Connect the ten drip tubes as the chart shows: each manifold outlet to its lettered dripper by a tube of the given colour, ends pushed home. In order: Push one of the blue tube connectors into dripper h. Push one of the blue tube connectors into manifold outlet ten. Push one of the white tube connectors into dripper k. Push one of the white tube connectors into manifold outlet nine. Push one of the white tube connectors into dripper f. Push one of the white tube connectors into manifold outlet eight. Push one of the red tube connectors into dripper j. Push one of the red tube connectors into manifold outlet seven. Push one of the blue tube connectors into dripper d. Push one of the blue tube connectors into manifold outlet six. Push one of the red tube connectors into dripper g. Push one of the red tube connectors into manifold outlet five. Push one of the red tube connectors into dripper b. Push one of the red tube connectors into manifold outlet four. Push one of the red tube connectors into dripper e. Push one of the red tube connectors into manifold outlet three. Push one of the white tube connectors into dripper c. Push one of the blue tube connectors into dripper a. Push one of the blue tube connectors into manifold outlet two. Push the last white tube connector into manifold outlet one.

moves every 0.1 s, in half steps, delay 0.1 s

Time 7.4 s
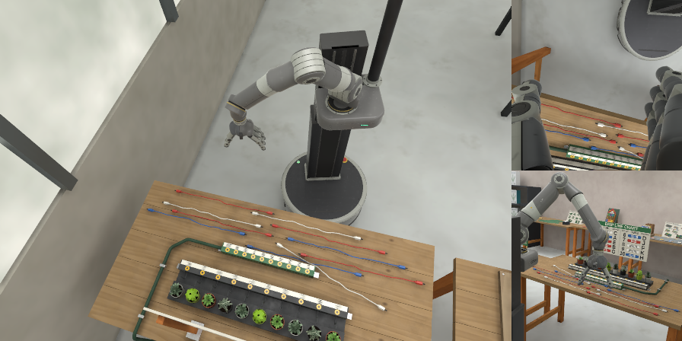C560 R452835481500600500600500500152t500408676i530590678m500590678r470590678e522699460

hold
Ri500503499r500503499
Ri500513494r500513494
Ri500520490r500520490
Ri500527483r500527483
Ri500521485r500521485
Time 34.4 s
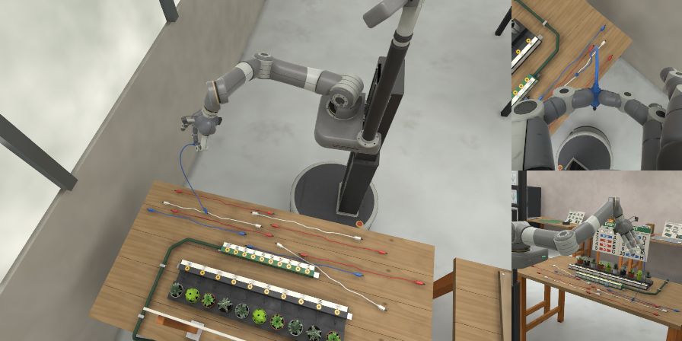C560 R407781445452585480463501593005t500484658i530595676m500512660r470595677e479767538

hold
hold
hold
hold
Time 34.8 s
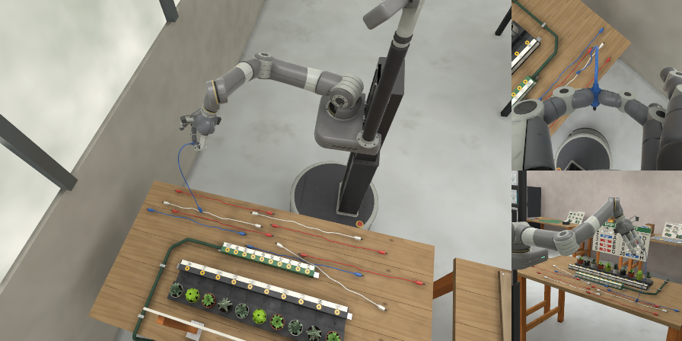C560 R406780445450585480463500593005t500484658i530595676m500512660r470595677e480767538

R504514494500500502500
R506532486498500506500
R507554474496500510500
R511574464494500514500e502584498
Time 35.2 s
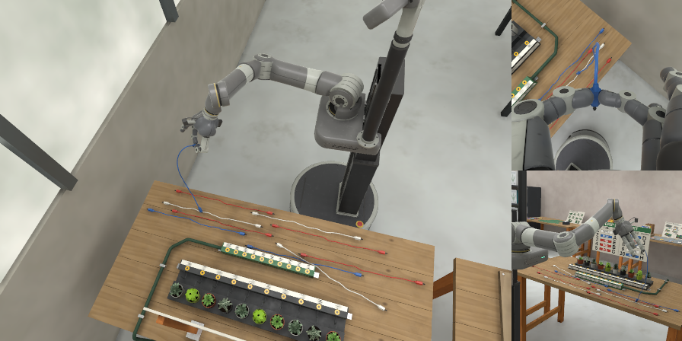C560 R407785443448583480463500593005t500484658i530595676m500512660r470595677e480772539

R514594455493500518500e506610492
R518608447491500522500e514616492
R520608439493502524500e515608483
R522602433497504524500e513596468
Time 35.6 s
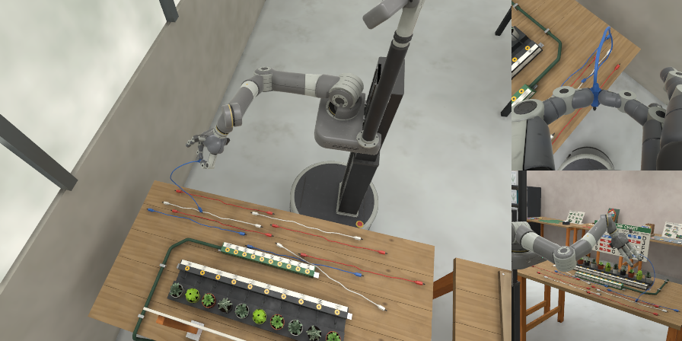C560 R410806433437574476464500593005t500484658i530595676m500512660r470595677e482796536

R525594421501506526500e504576448
R527586409503510528500e496560430
R531576401505514528500e477520409
R530570397507516528500e472504391
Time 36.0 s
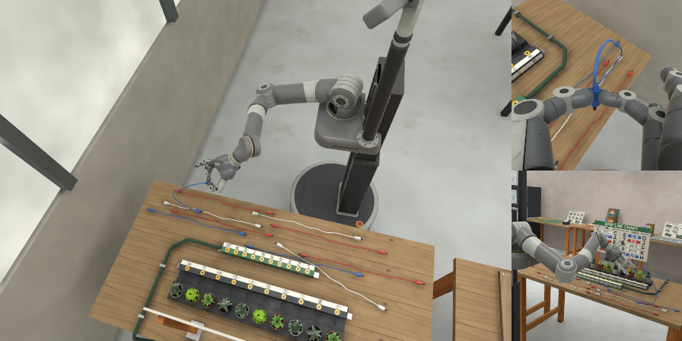C560 R415826415423560480470493595005t500484658i530595676m500512660r470595677e480807521

R528566397505510530500
R531566399499500528500e491508406
R531564405489488528500e490488434
R525560411483478529500e493488458
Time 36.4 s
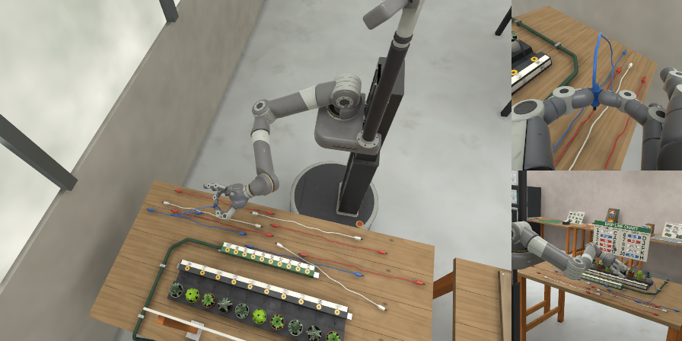C560 R422840392411543484476486596005t500484658i530595676m500512660r470595677e477808501

R523560415477468527500
R521560417475462525500
R521558425477460523500
R518558433479464519500
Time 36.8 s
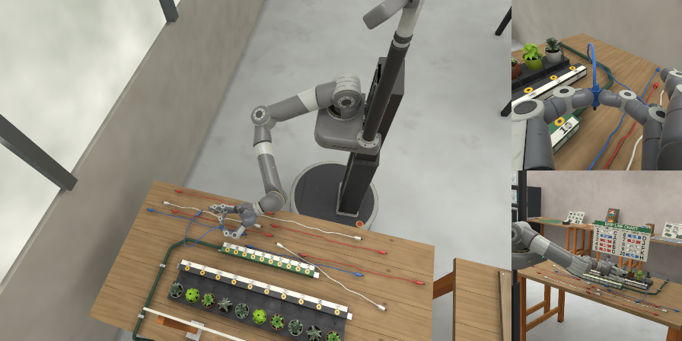C560 R426852375410523462460495591005t500484658i530595676m500512660r470595677e477808496

R512556452484472515500
R507554468490480510500
R503546484494490506500e505506474
R498536496498496502500e499492474
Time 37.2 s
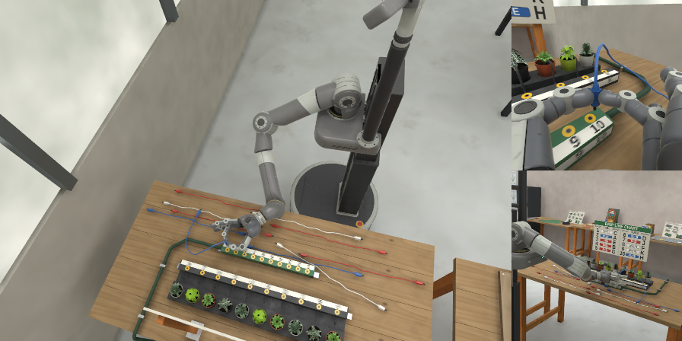C560 R430864363419507442442499582005t500484658i530595676m500512660r470595677e479812490

R498524500e497492484
R496514502e500498492
R498508502
R500502500
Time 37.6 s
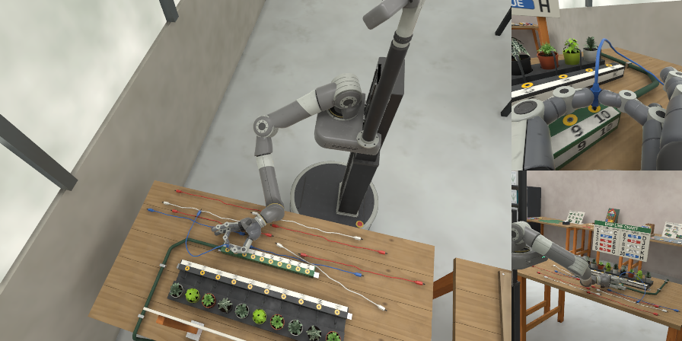C560 R430870362420506441441500581005t500484658i530595676m500512660r470595677e479811486

hold
hold
hold
hold
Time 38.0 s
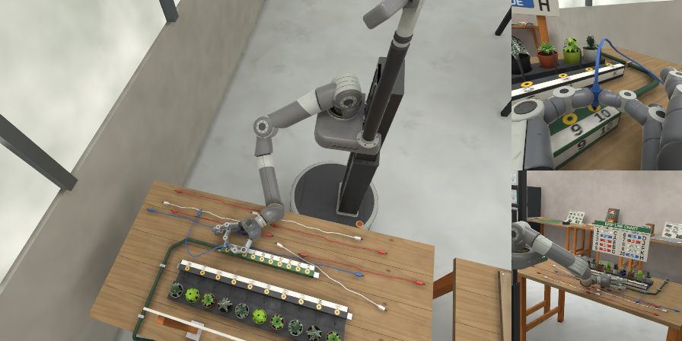C560 R430870362420506441441499581005t500484658i530595676m500512660r470595677e480812486

hold
R498504502
R498510502
R498510500
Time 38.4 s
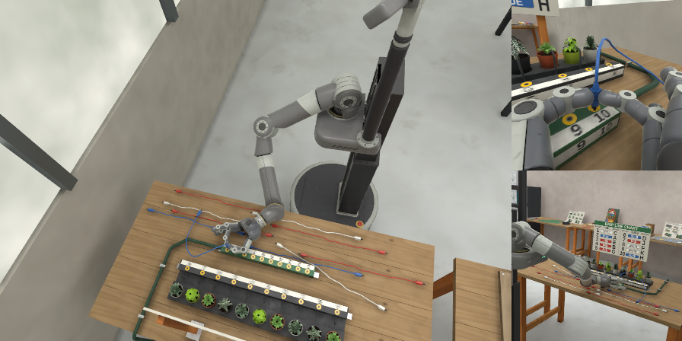C560 R430870363420506441441499581005t500484658i530595676m500512660r470595677e480812486

R500508500
R500512500e502502494
R500516500e500496488
R500522500500500498500e500498488
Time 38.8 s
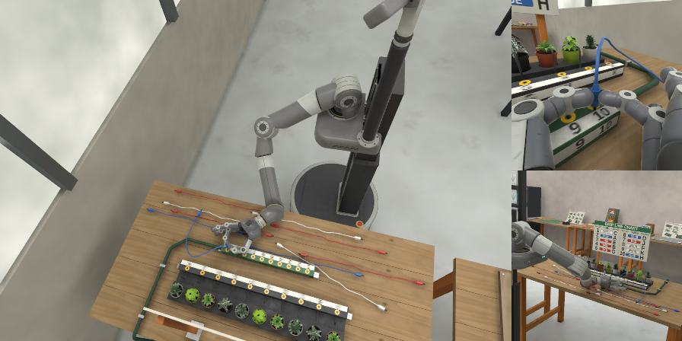C560 R430871363419505441441499581005t500484658i530595676m500512660r470595677e480811484

R500526500
R502526502
hold
hold
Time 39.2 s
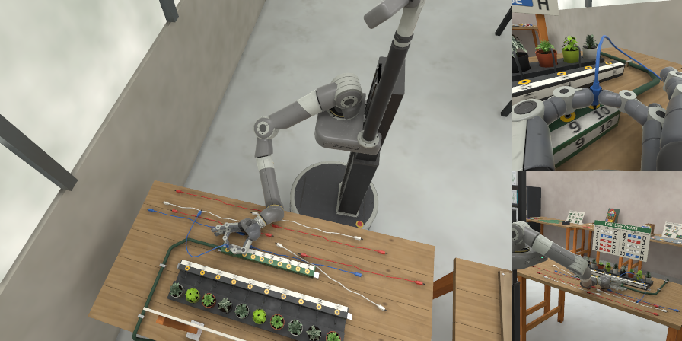C560 R430872363419505441441500581005t500484658i530595676m500512660r470595677e480811484

hold
R500520500
hold
R502516500
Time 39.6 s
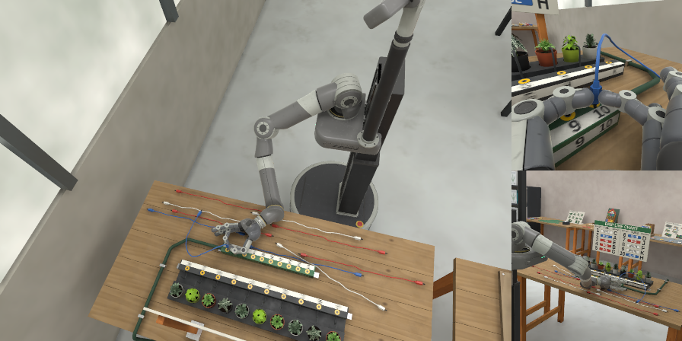C560 R430872363419505441441500581005t500484658i530595676m500512660r470595677e480812483

R500502500
R500488500
R500486500
hold
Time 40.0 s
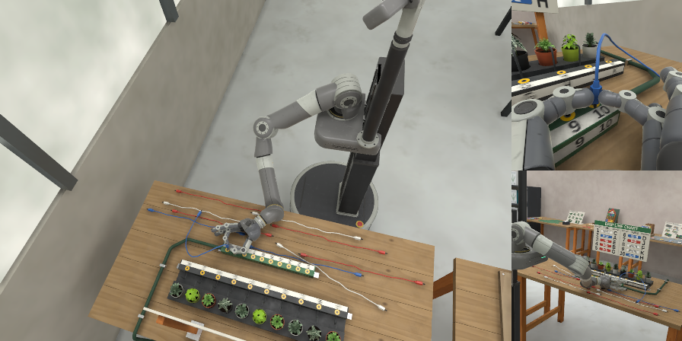C560 R429871363420506441441500581005t500484658i530595676m500512660r470595677e479810484

R494498494
R488498486
R492498490
hold
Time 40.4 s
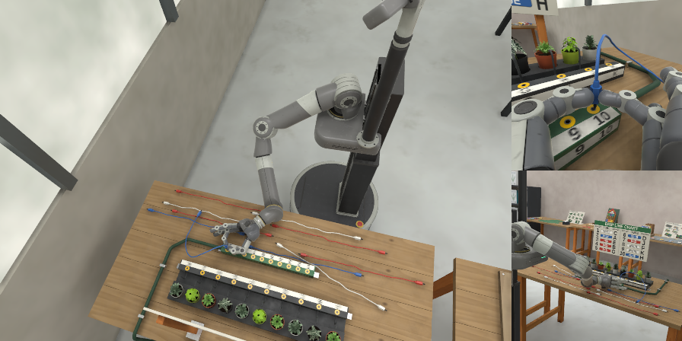C560 R428871361419506441441500581005t500484658i530595676m500512660r470595677e479810483

R500506502
R500510500
R500512498
R500510500
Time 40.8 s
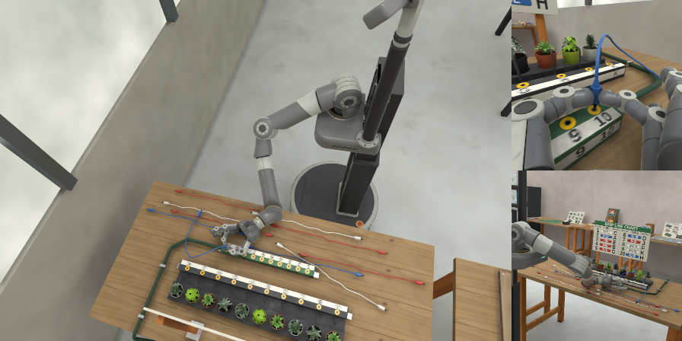C560 R428872361420506441441500581005t500484658i530595676m500512660r470595677e479810482

R502510502
R500508502
hold
hold
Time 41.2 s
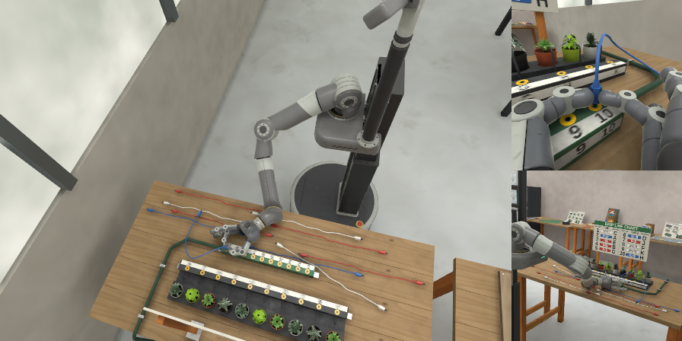C560 R428873361420506441441500581005t500484658i530595676m500512660r470595677e480811482

R500504500
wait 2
R500502500t500509495m500486492
R500500500t500501500m500499500
Rt500498500m500501500
Rt500497500m500503500
Rt500496500m500504500
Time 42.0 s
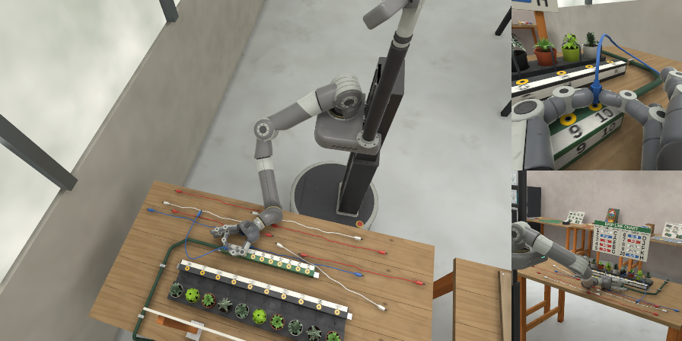C560 R428873361420506441441500581007t500483658i530595676m500513661r470595677e480811482

R500498500t500492500i500508496m500508500r500509496
R500496500506508492500t500495500i500517491r500517491
R498496500513518480500i500517490r500517490
R498496498517526471500i500516489r500514491
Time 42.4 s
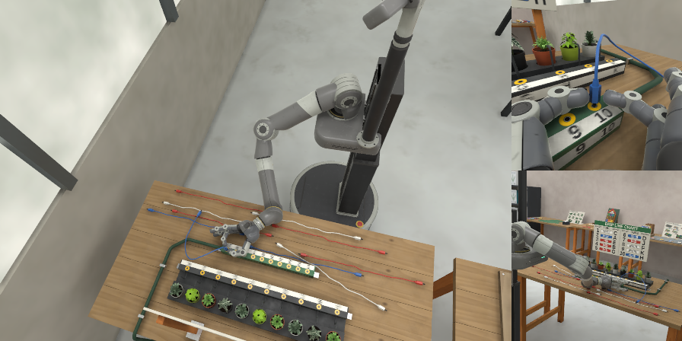C560 R428873361418509443443500582020t500477658i530603673m500520661r470603673e480811482

R498496496519530467500i500513490r500512491
R500498496517532461500i500511492r500510491
R498498498517534457500r500508493e506488456
R498498498515532457500i500503497e502468442
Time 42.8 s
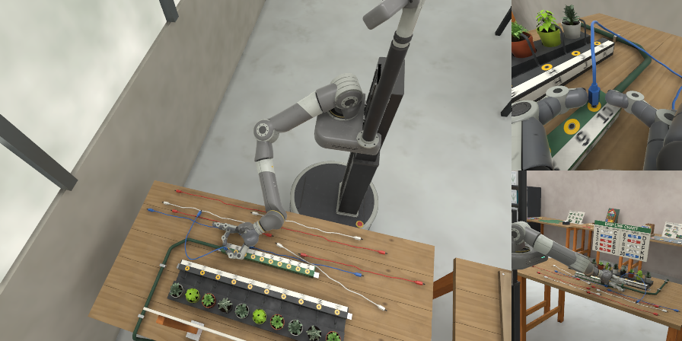C560 R427873361414536464462501592022t500476658i530622660m500522661r470619662e480810477

R498496498513530460500t500505500m500495500
R498498498509528466500
R498500500505522472500t500505500m500494500
R498500500503512484500t500504500m500494500
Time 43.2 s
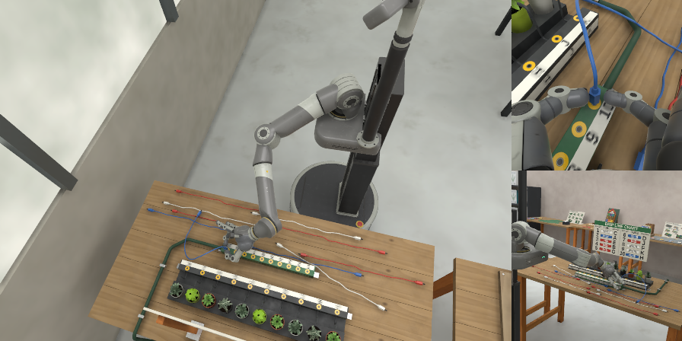C560 R427874361423562487483500599016t500479658i530621661m500518661r470625657e482805466

R498498500502504494500t500503500m500494500
Rt500501498m500495497r500499501
Rt500507495i500501499m500486491r500494505
Rt500513491i500497502m500478484r500493506
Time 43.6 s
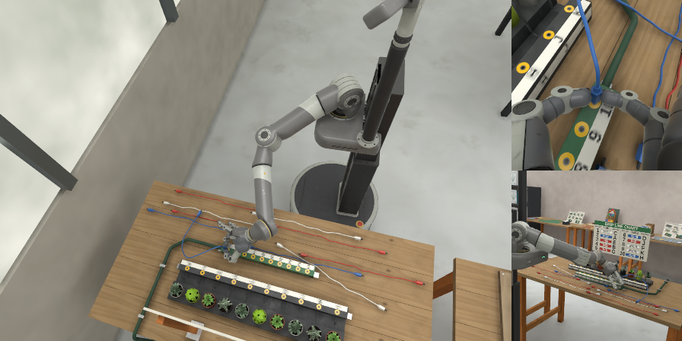C560 R427874361427568492489500599010t500481659i530620661m500514661r470625657e482804463

Rt500515490i500494505m500476483r500492506
Rt500516491i500494505m500476485r500492506
Ri500496503r500492506
Ri500496503r500492505
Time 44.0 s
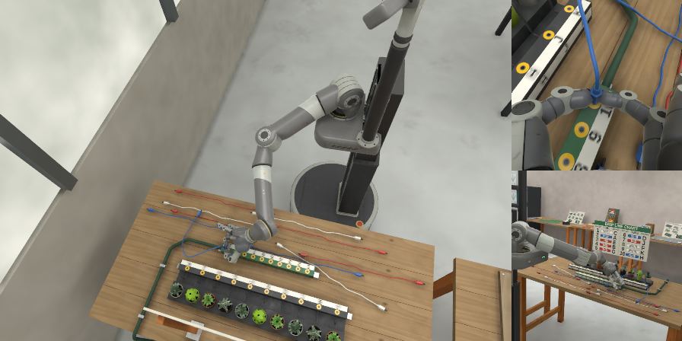C560 R427874361427568492489500599007t500482657i530613667m500513659r470615664e482804463

Rr500492505
Rm500475484r500492505
R502496502i500498501r500492505
R500492500r500492505
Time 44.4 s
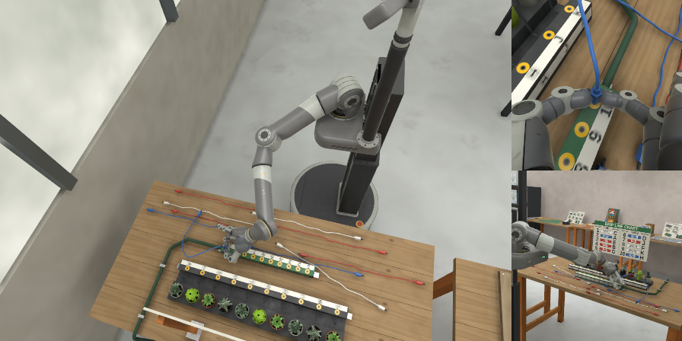C560 R427874361427568492489500599007t500482657i530609670m500513659r470606671e482804463

R498478494496496500500
R496466486494490498500i500497502
R489456472490482496500
R484452455488474496500
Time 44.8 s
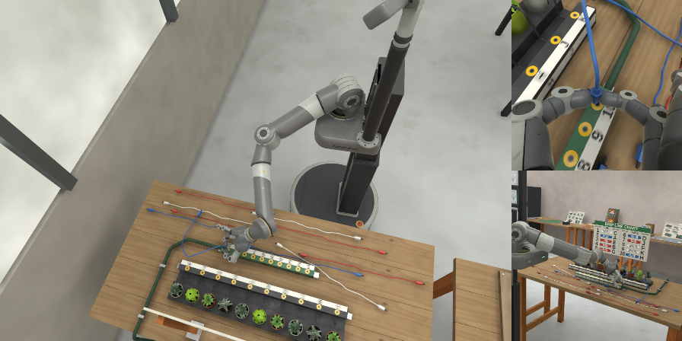C560 R426870359428568488485502599007t500482657i530607671m500513659r470598675e481802465

R480460437490466496500
R475470425492460500500i500501499r500501499
R475488419498458504500
R477506421504458508500i500500499r500500499e513490458
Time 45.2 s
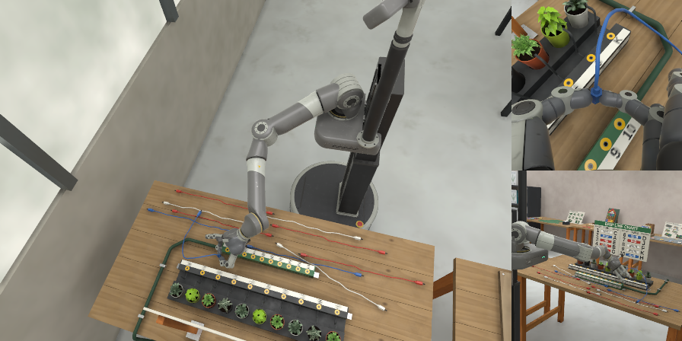C560 R422861343436568464459509591007t500482657i530605672m500513659r470598675e479794463

R482520433508466510500i500497501r500498501e520502453
R486530450506474510500i500495502r500497501e521510459
R491530472504484506500i500494503r500497501e517512473
R496526488502492504500i500494503
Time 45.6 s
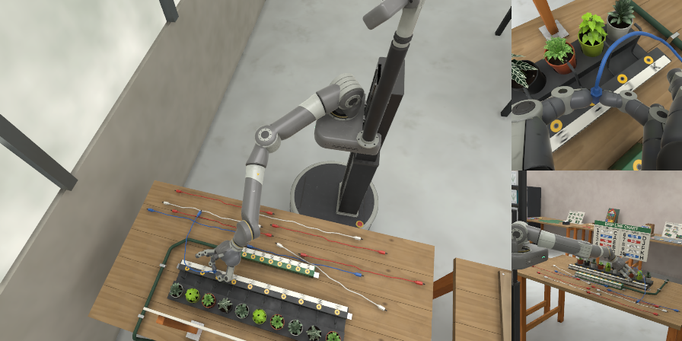C560 R418866330441567454439501579007t500482657i530601673m500513659r470596676e484795454

R500522494i500494503
R500516500498498500500
hold
R500502502
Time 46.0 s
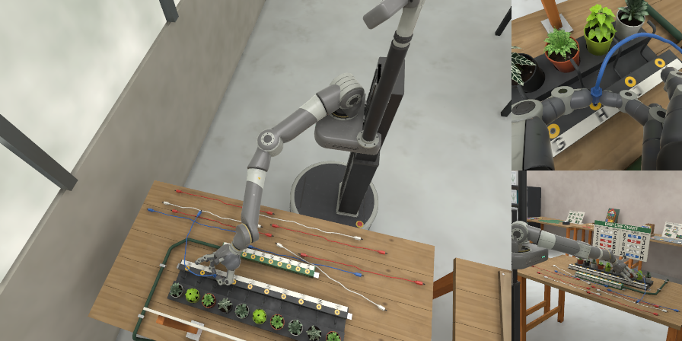C560 R418870329442566453437500578007t500482657i530595676m500513659r470594676e485796452

R500500500
hold
hold
hold
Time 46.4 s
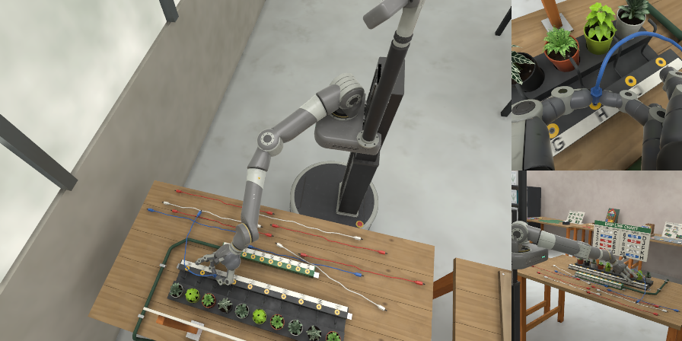C560 R418870329442566453437500578007t500482657i530595677m500513659r470594676e485797453

hold
R500498502
hold
hold
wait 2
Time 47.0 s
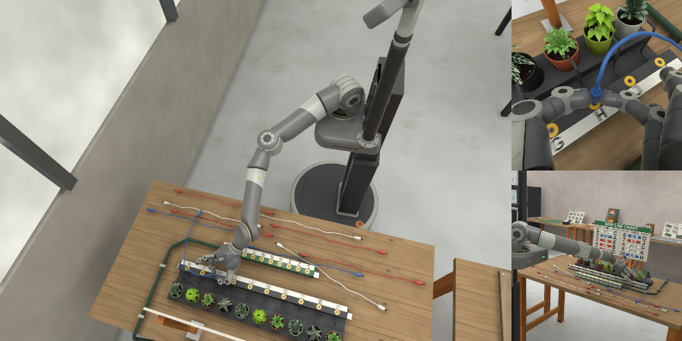C560 R418870329442566453437500578007t500482657i530595677m500513659r470594676e484797453

R500504500
R500508498
R500510498
R500510500
R500512502
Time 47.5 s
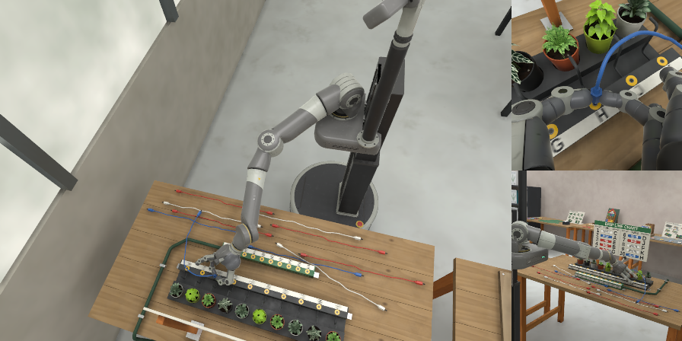C560 R418871329442566453437500578007t500482657i530595677m500513659r470594676e485797452

R500512500
hold
hold
hold
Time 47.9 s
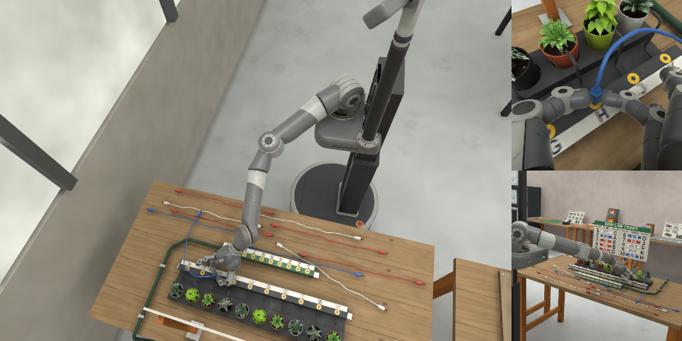C560 R417874329442566453437500578007t500482657i530595677m500513659r470594676e486798451

R500500502
R500504502
R500508500
R500510500
R502514500
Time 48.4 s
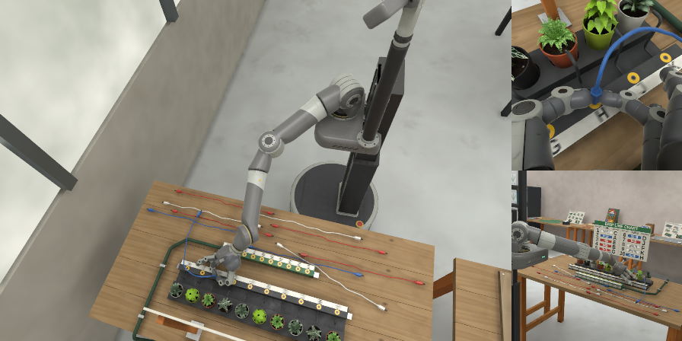C560 R417874329442566453437500578007t500482657i530595677m500513659r470594676e486798451

R502518500
R500522500
R500526502
R500526502
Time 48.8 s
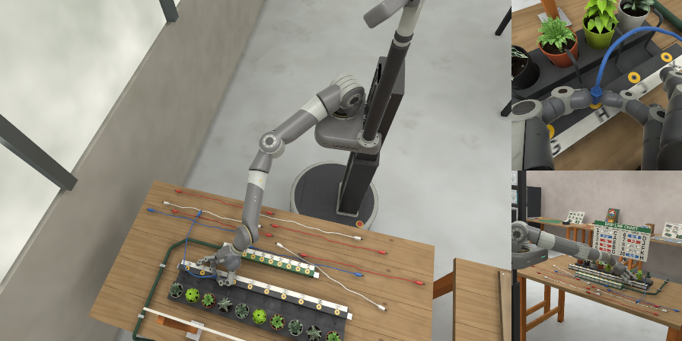C560 R417875329442566452437500578007t500483657i530595677m500513659r470594676e486799451

hold
R500526500502500500500
hold
hold
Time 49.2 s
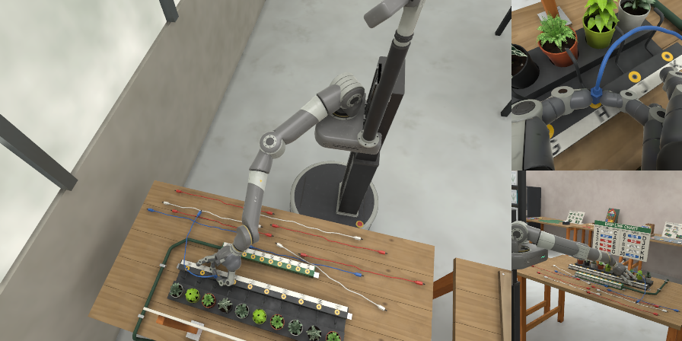C560 R418875329442566452437500578007t500483656i530595677m500513659r470594676e487799451

R500512500t500508496m500486493
R500500500t500501500m500499500
R500498500t500498500m500501500
Rt500497500m500502500
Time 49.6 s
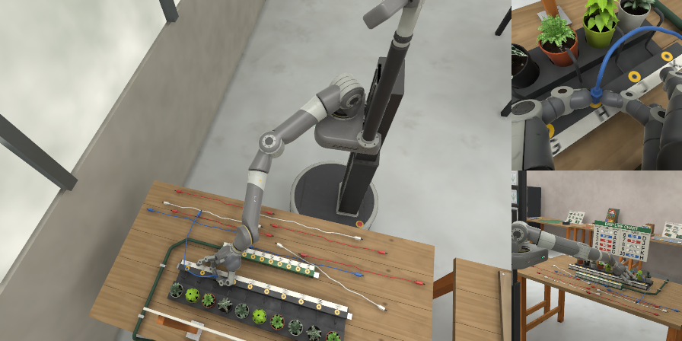C560 R418875329442566453437500578010t500482657i530595677m500515660r470594676e486798451

Rt500496500m500502500
Rt500495501i500509496m500506500r500509496
R500496502500500498500i500517491m500506500r500517491
R500494502502500498500t500498500i500521487m500504500r500517490
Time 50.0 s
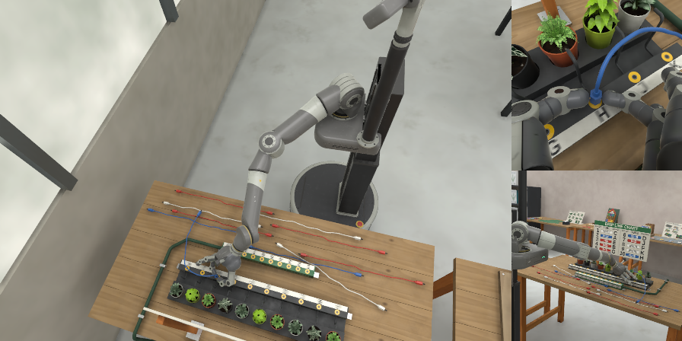C560 R418875329442566453437500578018t500477657i530600675m500519660r470599674e486798451

R500494502502500498500i500518487r500516489
R500494500502500498500t500500501i500512490r500514490
R500496500502500498500t500500501i500508493r500510492
R500498500i500505496r500506495
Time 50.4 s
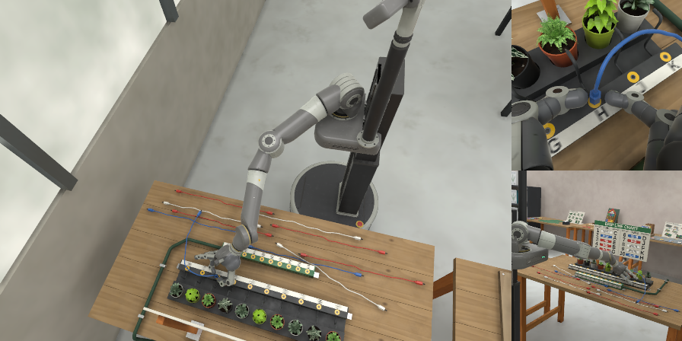C560 R418873329443568454437500578022t500476658i530620660m500521660r470620661e486797451

Rr500503497
Rt500505500i500502499m500496501
hold
Rt500505500m500495500
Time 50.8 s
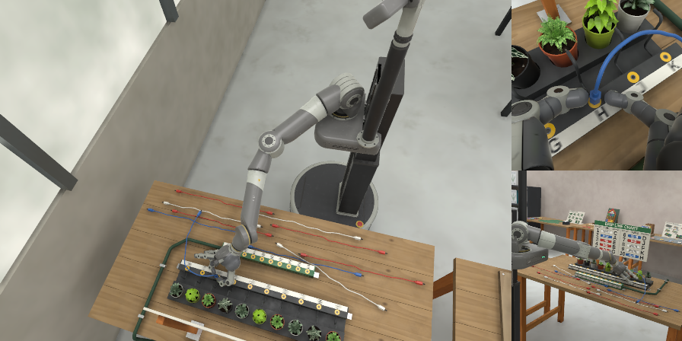C560 R418874329443568454437500578018t500478658i530625657m500519660r470624657e486797451

Rt500504500m500495500
Rt500498500m500495500
Rt500499499m500499499
Rt500505496i500498502m500490494r500497503
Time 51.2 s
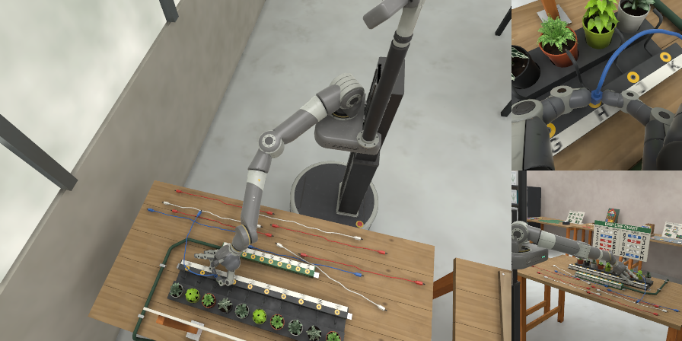C560 R418873329443568454437500578012t500480658i530625657m500515661r470624657e486797451

Rt500513493i500494505m500482488r500494505
Rt500516490i500491507m500476484r500493506
Rt500515492i500492506m500478486r500492506
Rt500516492i500492506m500476485r500492506
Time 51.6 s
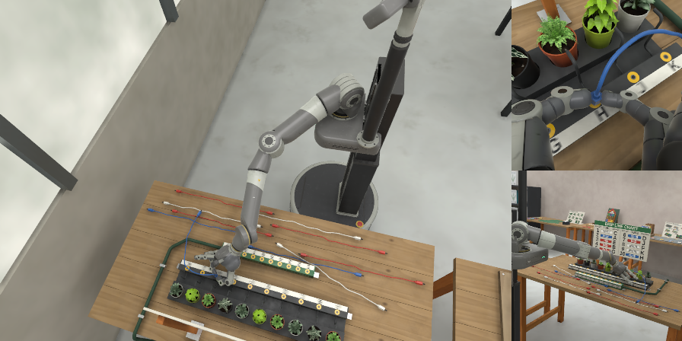C560 R418874329443568454437500578008t500482656i530617663m500513659r470618662e486797451

Ri500492505r500492506
Ri500492505r500492505
Ri500492505r500492505
Ri500492505r500492505
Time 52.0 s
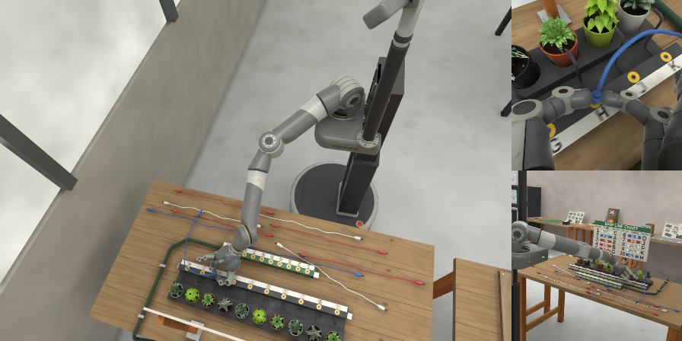C560 R418874329443568454437500578007t500483657i530608669m500514659r470608669e486797451

Ri500492505r500492505
R500504502i500492504r500492504
R500508502
R500512502
